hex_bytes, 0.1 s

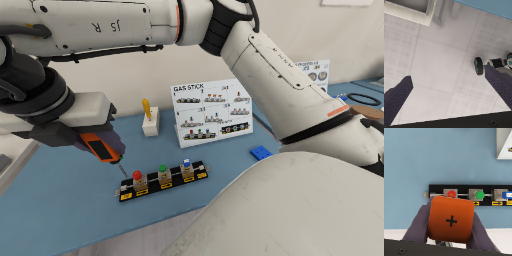R -204 251 203, -5 96 29, 99 0 15, 42. L -547 156 -220, 0 100 0, 75 0 66, 128. Base. Head -41 41. Camera 1365, 0 66 75, 100 0 0

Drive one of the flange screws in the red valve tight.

7F480181E800800800C04800800800800800800000800800800800800
